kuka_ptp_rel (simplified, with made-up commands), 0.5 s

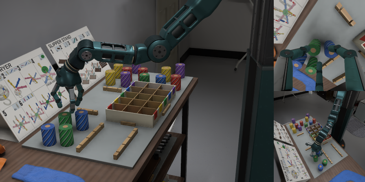R joints -13 39 62 -16 -60 -157, 658 102 118, 6 -1 -100, -99 13 -6, 59, tips 0 -38 153, 33 19 153, -33 19 153. Torso joints 718. Base. Camera 341 1418 729, 4 -92 -39, -100 -3 -2

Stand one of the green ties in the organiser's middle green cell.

PTP_REL {A1 0.04, A2 3.54, A3 -6.76, A4 1.50, A5 4.29, A6 -2.13}
GRIP(59.1)
